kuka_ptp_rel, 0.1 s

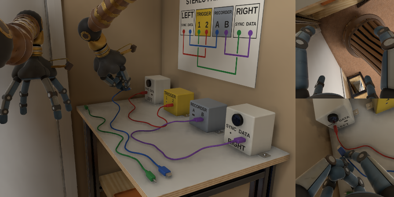R joints -11 80 -120 81 43 -63 -74, 670 256 888, 56 9 -82, -81 -13 -57, 0, tips 0 19 151, 11 1 179, 0 -24 109, -9 1 178. L joints 89 -45 -45 137 -29 -109 36, 313 248 861, -7 -15 -99, 11 -98 14, 195, tips 0 110 179, 110 0 179, 0 -110 179, -110 0 179. Torso joints 462. Base. Camera 1 -575 1127, 68 69 -26, 71 -70 0

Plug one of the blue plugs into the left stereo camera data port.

R: PTP_REL {A1 -0.74, A2 -0.78, A3 0.82, A4 -2.27, A5 0.91, A6 -1.42, A7 1.40}
